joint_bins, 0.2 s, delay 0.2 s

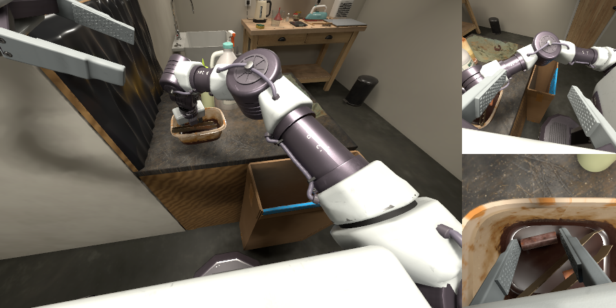R joints 102 -13 -116 48 -61 8 -43, 686 83 22, 40 7 -92, 33 -94 7, 64. L joints 102 55 -37 117 -70 41 -79, 393 107 406, 13 -88 -46, -99 -9 -11, 104. Torso joints 654. Camera 131 -8 480, 63 -9 -77, -14 -99 0

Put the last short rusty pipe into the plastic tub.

130 128 129 128 127 129 128 156 128 128 128 128 128 128 128 255 128
